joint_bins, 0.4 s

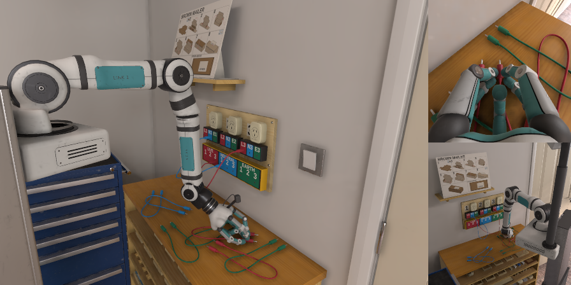R joints 21 79 97 54 -47 140, 518 -331 14, 24 -73 -64, -72 31 -62, 20, tips 0 -18 147, 17 -6 147, 11 11 146, 12 -17 94, -14 -6 146. Torso joints 942. Camera -250 -697 593, 81 53 -26, 55 -84 2

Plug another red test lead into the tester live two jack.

128 128 128 128 128 128 38 128 128 128 128 128 128 125 134 129 128 128 128 123 131 130 128
